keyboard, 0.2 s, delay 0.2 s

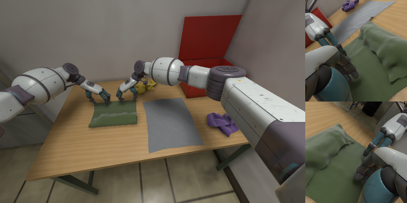R -172 582 605, -2 100 1, -98 -2 -21, 63, tips 21 16 153, 30 100 154, 6 100 154. L -366 581 577, 1 100 0, -100 1 -1, 64, tips 21 -16 153, 30 -100 155, 6 -101 154. Base. Head -12 45. Camera 1420, 0 71 71, 100 0 0

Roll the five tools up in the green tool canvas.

R> f7 w1 L> f6 w3
